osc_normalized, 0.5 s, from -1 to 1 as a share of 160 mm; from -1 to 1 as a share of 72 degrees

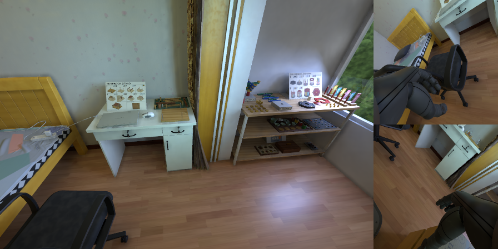R 223 -262 654, -9 -3 -100, 95 29 -10, 81, tips 13 -10 103, 18 89 104, 3 90 105, -11 90 102, -24 88 86. L 229 370 871, 0 1 -100, -70 -72 0, 28, tips 13 -19 104, 20 -59 105, 5 -59 105, -8 -34 55, -18 -32 50. Base. Head 0 34. Camera 142 -6 1533, 82 0 -57, 0 -100 0

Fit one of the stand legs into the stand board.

[-0.006, 0.003, 0.003, -0.001, -0.002, 0.000, -1.00, 0.000, 0.000, 0.000, 0.000, 0.000, 0.000, 0.000, 0.000, 0.000, 0.000, 0.000, 0.000, 0.000, 0.000, 0.000, -0.009, 0.005, 0.000, 0.000, 0.000, 0.000, 0.31, 0.000, 0.000, 0.000, 0.000, 0.000, 0.000, 0.000, 0.000, 0.000, 0.000, 0.000, 0.000, 0.000, 0.000, 0.000, 0.168, 0.062, -0.015, 0.000, 0.000]
